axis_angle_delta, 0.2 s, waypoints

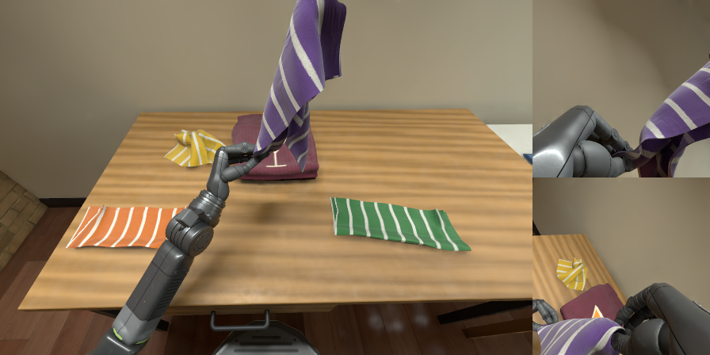R 461 -68 1320, 0 0 -100, 88 48 0, 0, tips 17 43 124, 21 59 124, 4 53 126, -12 51 122, -28 53 109. L 466 10 1052, 37 -92 10, -80 -37 -47, 0, tips 14 -41 125, 23 -51 126, 3 -47 125, -12 -47 122, -28 -49 110. Base. Head 0 46. Camera 120 0 1374, 65 0 -76, 0 -100 0

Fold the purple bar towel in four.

right position: 0.0 -1.2 -0.2; rotation: -0.07 0.94 -0.32 0.1; thumb: 0.2 2.5 -1.3; index: -0.1 -1.1 -0.4; middle: 0.1 -1.1 -0.5; ring: 0.0 0.1 0.0; little: 0.0 0.0 0.0
left position: 0.3 2.0 1.9; rotation: 0.66 0.74 0.09 6.5; gripper: 0.0; thumb: 0.4 -3.1 -1.5; index: -0.4 1.8 -0.8; middle: 0.1 0.7 -0.4; ring: 0.0 -0.1 0.0; little: 0.0 0.0 0.0
base: 0.0 0.0 0.0
